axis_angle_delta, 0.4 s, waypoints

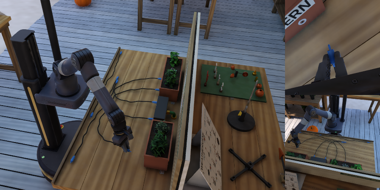R 559 -380 60, 24 -8 -97, -34 -94 0, 12. Base. Camera 781 -1210 1222, -13 73 -67, 98 20 3

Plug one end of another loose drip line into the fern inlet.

position: 4.5 2.2 -1.5; rotation: 0.00 0.02 1.00 16.9; gripper: 0.0
base: 0.0 0.0 0.0
